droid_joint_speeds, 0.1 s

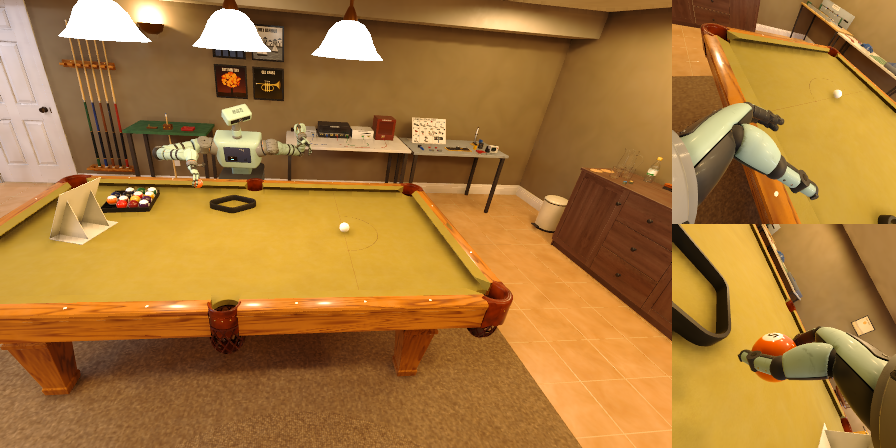R joints 77 73 -46 122 69 -77 64, 603 -186 133, 35 -7 -94, 86 43 28, 26, tips 57 22 97, 18 70 105, 3 52 105. L joints -39 43 112 141 135 -104 139, 244 471 273, 80 -38 -47, -22 -91 35, 81, tips 13 10 103, 18 -89 104, 3 -89 105. Torso joints 110. Base. Camera 2586 453 973, -87 11 -48, 9 99 7

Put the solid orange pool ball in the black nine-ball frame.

[0.08, -0.29, -0.06, -0.12, 0.02, 0.26, -0.57, 0.86, 0.000, 0.000, 0.000, 0.000, 0.000, 0.000, 0.000, 0.000, 0.000, 0.00, 0.00, 0.00, 0.00, 0.00, 0.00, 0.00, 0.00, 0.000, 0.000, 0.000, 0.000, 0.000, 0.000, 0.000, 0.000, 0.000, 0.000, 0.000, 0.000, 0.00]
